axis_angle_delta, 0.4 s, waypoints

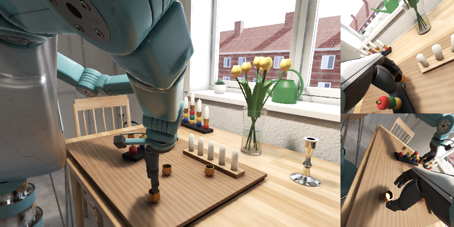R 298 -281 84, 0 0 -100, 50 86 0, 53, tips 15 13 125, 24 80 125, 7 80 126. L 536 -41 113, 0 0 -100, -97 -26 0, 23, tips 15 -27 124, 24 -65 126, 7 -65 125. Base. Camera 19 -706 374, 60 77 -23, 79 -62 0

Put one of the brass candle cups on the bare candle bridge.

right position: 0.0 0.0 0.0; gripper: 5.3; thumb: 0.0 0.0 0.0; index: 0.0 0.0 0.0; middle: 0.0 0.0 0.0
left position: 5.0 6.7 1.7; rotation: 0.00 -0.01 1.00 16.8; gripper: 0.7; thumb: 0.1 -1.4 -0.4; index: -0.1 0.8 -0.2; middle: 0.0 0.5 -0.2
base: 0.0 0.0 0.0
